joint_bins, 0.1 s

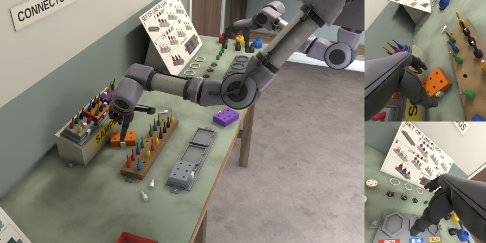R joints 0 -10 110 -11 -60 2, 514 -232 142, 23 0 -97, 97 -10 23, 96, tips 15 -12 123, 26 105 124, 5 106 125, -16 106 122, -40 102 103. L joints 23 26 66 52 -63 -72, 576 436 53, 19 16 -97, -64 77 0, 79, tips 15 0 125, 25 -94 126, 5 -93 125, -11 -40 66, -27 -38 60. Torso joints 547. Base. Camera -176 1173 786, 47 -68 -56, -82 -57 0

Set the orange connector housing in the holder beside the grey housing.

128 128 128 128 128 128 255 128 128 128 128 128 128 128 128 128 128 128 128 128 128 128 130 127 122 129 131 124 209 128 128 128 128 128 128 128 128 128 128 128 128 128 128 128 128 128 128 128
